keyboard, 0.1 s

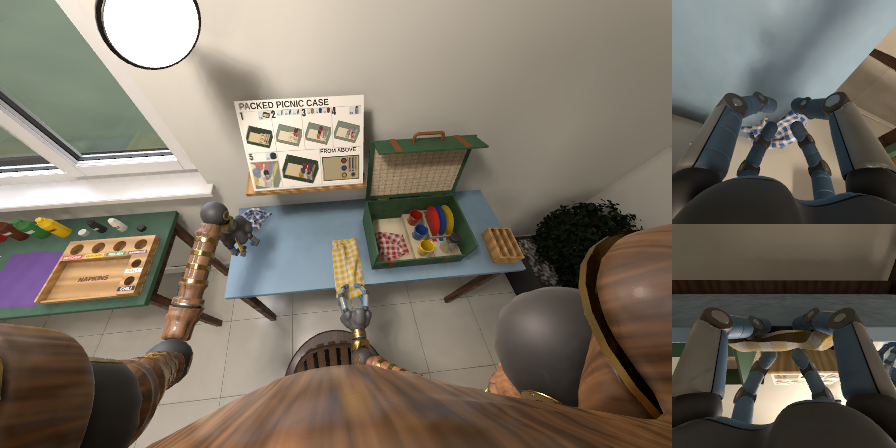R 70 1008 301, -11 11 99, -71 -70 0, 48, tips 0 -38 175, 36 -6 175, 0 30 172, -29 0 172. L -393 869 465, -1 98 18, -24 17 -96, 36, tips 0 28 179, 28 0 179, 0 -28 179, -28 0 179. Base. Camera 1005, 0 84 54, 100 0 0

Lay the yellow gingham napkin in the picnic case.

R> s2 z25 index 1 1 0
